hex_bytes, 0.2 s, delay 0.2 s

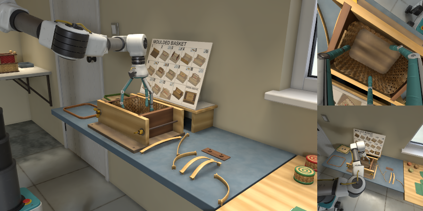R -82 373 1209, 3 100 -4, -66 5 75, 140, tips 0 -77 200, 66 38 200, -66 38 200. Base. Camera 483, 0 28 96, 100 0 0

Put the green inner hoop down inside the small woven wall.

7E886166C80080080030D800800800800800800800800800800800800
